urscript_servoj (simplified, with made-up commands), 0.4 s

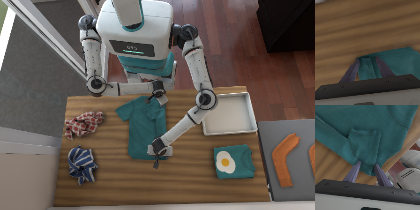R joints 82 -15 -113 93 -98 71 -23, 248 122 817, -2 -2 -100, -71 -70 3, 55. L joints 85 27 -112 70 -93 58 -127, 591 190 819, 18 -1 -98, 10 -99 3, 64. Torso joints 402. Base. Camera 595 250 1899, -28 -12 -95, -18 98 -7
right: servoj([1.4378, -0.2701, -1.9635, 1.6303, -1.7018, 1.2378, -0.4034])
right: rq_move(146)
left: servoj([1.4882, 0.4730, -1.9581, 1.2299, -1.6307, 1.0148, -2.2151])
left: rq_move(127)
set_torso([0.402])
set_base([0.000, 0.000, 0.0000])

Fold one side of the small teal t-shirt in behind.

right: servoj([1.4867, -0.2468, -1.9190, 1.6994, -1.6729, 1.2697, -0.3751])
left: servoj([1.5515, 0.4705, -1.9739, 1.2675, -1.5976, 1.0479, -2.1953])
set_torso([0.398])
set_base([0.000, 0.000, -0.0004])
